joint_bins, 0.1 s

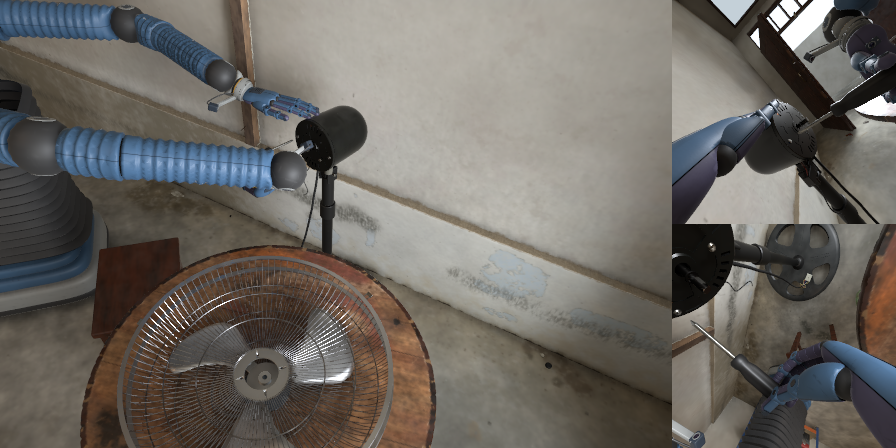R joints -57 135 51 42 159 -107 61, 851 -519 837, -39 92 -7, 1 -7 -100, 22, tips 16 24 145, 23 60 142, 6 61 142, -10 45 133. L joints 104 -4 -85 60 39 -30 54, 973 -392 810, 38 -42 -82, -66 50 -56, 33, tips 62 -120 84, 27 -162 110, 4 -174 115, -18 -163 112. Torso joints 127. Camera 765 -1476 1616, 23 65 -73, 96 -29 5

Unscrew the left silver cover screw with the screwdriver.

128 128 128 128 128 128 128 16 128 128 128 128 128 128 128 128 128 128 128 128 127 128 128 128 127 128 128 42 128 128 128 128 128 128 128 128 128 128 128 128 128
